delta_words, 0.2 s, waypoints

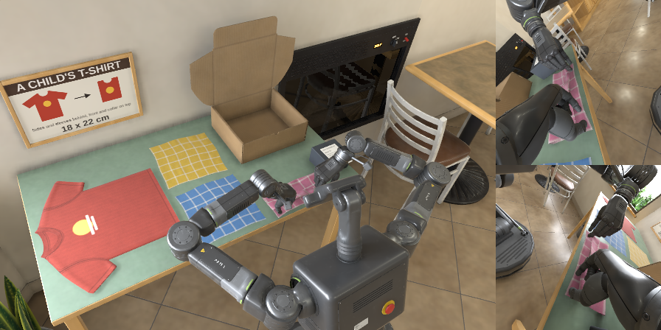R 344 1134 1004, 0 100 0, -88 0 -47, 15, tips 15 26 125, 15 68 125, 6 43 74, -10 40 66, -21 39 59. L 180 1133 905, 0 100 0, -78 0 -63, 9, tips 15 -30 123, 16 -64 124, 6 -43 73, -10 -40 65, -21 -39 59. Base. Camera 1157, 3 71 70, 100 -4 0

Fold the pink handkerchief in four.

R down 3 open 1t500500500i500501500m500500500r500500500l500500500 L down 5 open 7t499505501i499496501m500500502r500500501l500500501
